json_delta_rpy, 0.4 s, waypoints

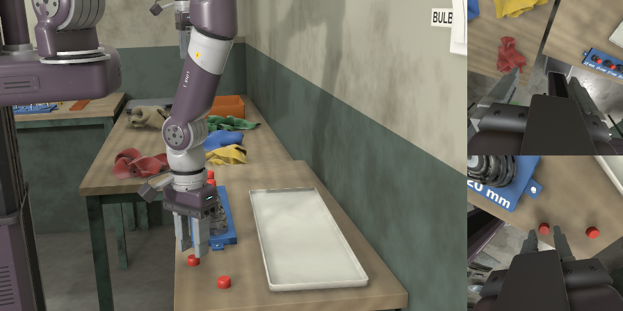R 235 -353 36, 0 0 -100, 58 -81 0, 33. L 361 249 332, 0 0 -100, 0 -100 0, 94. Base. Camera 82 -1241 473, 25 93 -28, 96 -27 -4

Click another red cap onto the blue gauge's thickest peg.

{"right": {"position": {"x": 0.4, "y": 2.4, "z": -21.8}, "rotation": {"roll": -0.1, "pitch": 0.0, "yaw": 0.0}}, "left": {"position": {"x": 0.0, "y": -0.2, "z": 0.0}, "rotation": {"roll": 0.0, "pitch": -0.1, "yaw": 0.0}}}
